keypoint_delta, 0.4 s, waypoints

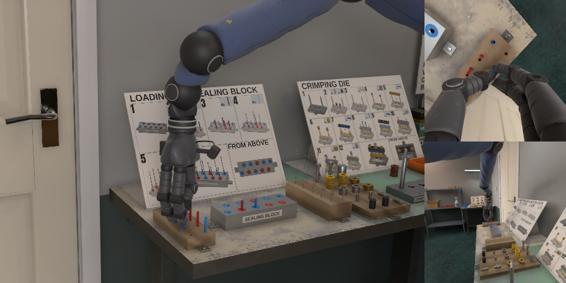R -54 497 1233, 0 100 -8, -40 -8 -91, 0, tips 0 -10 177, 15 10 179, -15 8 178. Base. Camera 559, 1 26 96, 100 -3 0

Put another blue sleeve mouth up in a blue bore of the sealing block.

R508438505t500503499i500496499m500500500 B500500500
